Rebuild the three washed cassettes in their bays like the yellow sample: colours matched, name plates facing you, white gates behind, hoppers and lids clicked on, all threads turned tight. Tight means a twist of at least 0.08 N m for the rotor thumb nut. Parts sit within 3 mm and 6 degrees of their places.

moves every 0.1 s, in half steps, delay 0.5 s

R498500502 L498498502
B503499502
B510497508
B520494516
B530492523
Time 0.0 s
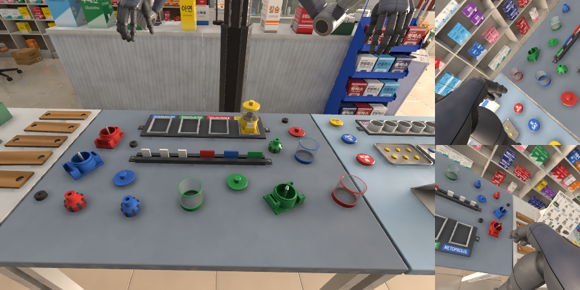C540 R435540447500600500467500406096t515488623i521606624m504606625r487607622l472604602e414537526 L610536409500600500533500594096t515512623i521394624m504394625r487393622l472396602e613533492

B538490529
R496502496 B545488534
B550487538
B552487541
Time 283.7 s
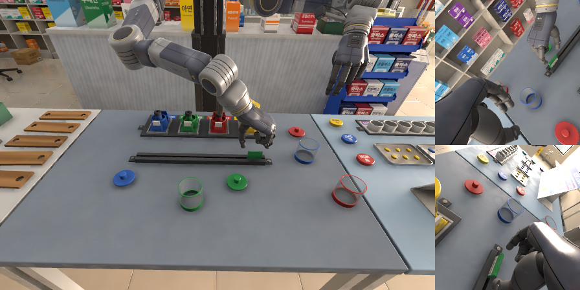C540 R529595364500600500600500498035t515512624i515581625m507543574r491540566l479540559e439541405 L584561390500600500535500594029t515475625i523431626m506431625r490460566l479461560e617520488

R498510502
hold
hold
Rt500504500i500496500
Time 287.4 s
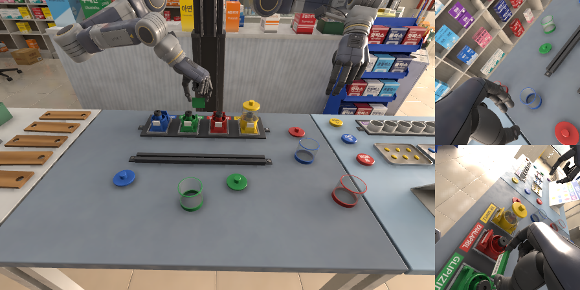C540 R481582411500600500600500498025t515519624i515573625m507544563r490542556l478542551e381546436 L584561390499600500535500594029t515475625i523431626m506431625r490460566l479461560e617520487

hold
hold
R500500502
R502502500498502500500
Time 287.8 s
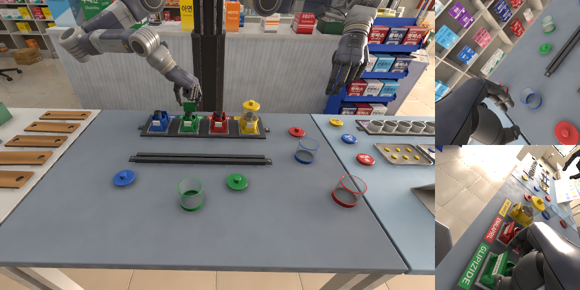C540 R475592417500600501600500498025t515519624i515573625m507544563r490542556l478542551e379550444 L583561390500600500535500594029t515475625i523431626m506431625r490460566l479461560e617520487

R500506500
R500508502
R500508502
R498506502
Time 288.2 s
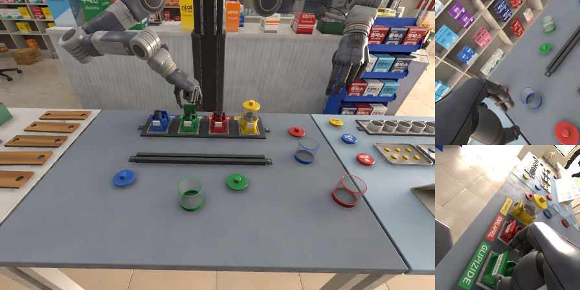C540 R476592417500600501600500498025t515519624i515573625m507544563r490542556l478542551e379550444 L584561390500600500535500594029t515475625i523431626m506431625r490460566l479461560e617520487

R498504502
hold
hold
hold
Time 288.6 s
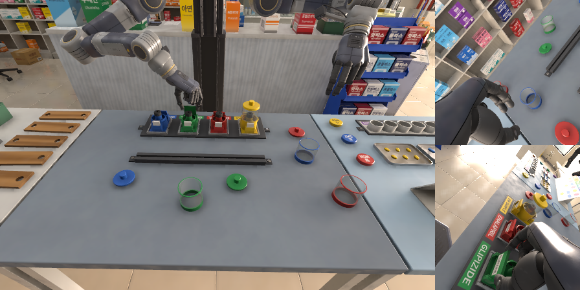C540 R476594417500600500600500497025t515519624i515573625m507544563r490542556l478542551e379551445 L584561390500600500535500594029t515475625i523431626m506431625r490460566l479461560e617520487

R498504500
R498510500
R500514502
R500514502
R498512502
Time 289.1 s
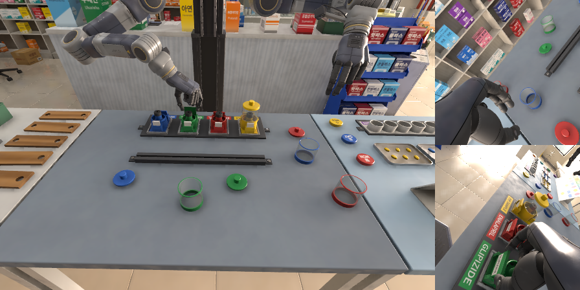C540 R476594417500600500600500497025t515519624i515573625m507544563r490542556l478542551e379551445 L584561390500600500535500594029t515475625i523431626m506431625r490460566l479461560e617520487

R498508502
R498504502
R498502502
hold
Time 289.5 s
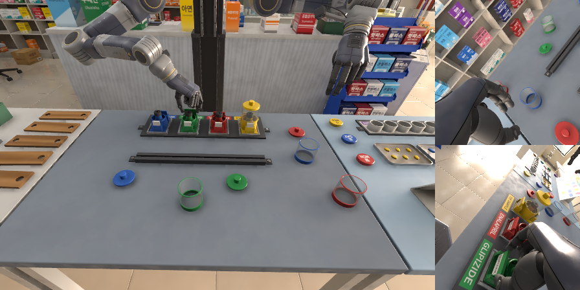C540 R476597416500600500600500497025t515519624i515573625m507544563r490542556l478542551e379552446 L584561390500600500535500594029t515475625i523431626m506431625r490460566l479461560e617520487

R500500502
hold
hold
Rt501509499i501492499m500501500r500501500
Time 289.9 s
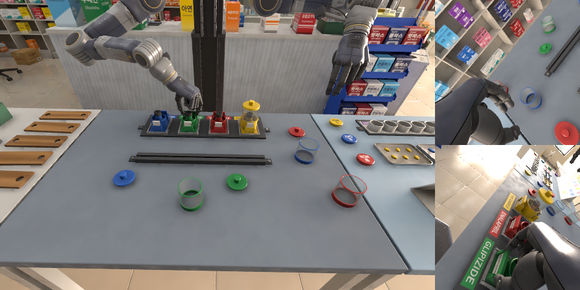C540 R476599416500600500600500497025t515519624i515573625m507544563r490542556l478542551e379553446 L584561390500600500535500594029t515475625i523431626m506431625r490460566l479461560e617520487

R498498502t500503500i500497500m500501500
Rt500499500i500501500m500499500r500499500
R498496502t500498500i500502500m500499500r500499500
R500482502t500497500i500503500
R500466502t500496500i500503500
R498460502t500498500i500503500m500500502r500500501l500499501
R498462502t500499500i500503500m500499506r500500503l501498503e496480484
R500478502m500499507r500499504l501497504
